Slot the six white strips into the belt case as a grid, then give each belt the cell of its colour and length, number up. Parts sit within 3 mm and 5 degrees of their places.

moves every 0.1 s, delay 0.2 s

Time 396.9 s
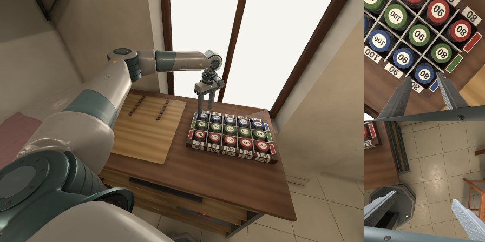C543 R630578264500600500582500442128e637492181 L532621397500600500416500446057e450549372 E535543

L499460499
hold
L500489499
hold
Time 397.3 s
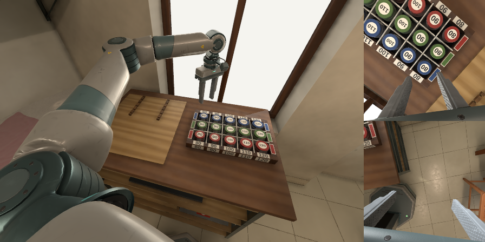C543 R630578264500600500582500442128e637492181 L532605397500600500416500446057e451543372 E535543

hold
hold
hold
hold
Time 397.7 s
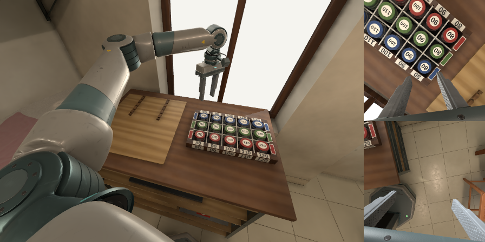C543 R630578264500600500582500442128e637492181 L532603397500600500416500446057e451542372 E535543

hold
hold
hold
hold
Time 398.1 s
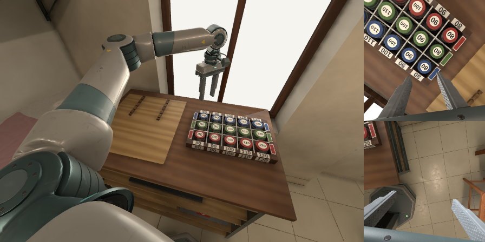C543 R630578264500600500582500442128e637492181 L532603397500600500416500446057e451542372 E535543

hold
hold
hold
hold
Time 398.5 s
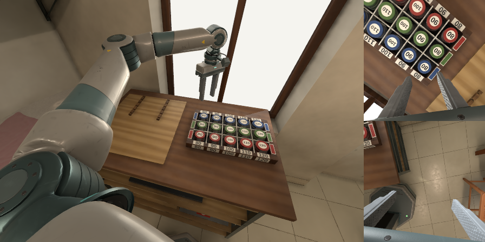C543 R630578264500600500582500442128e637492181 L532603397500600500416500446057e451542372 E535543

done
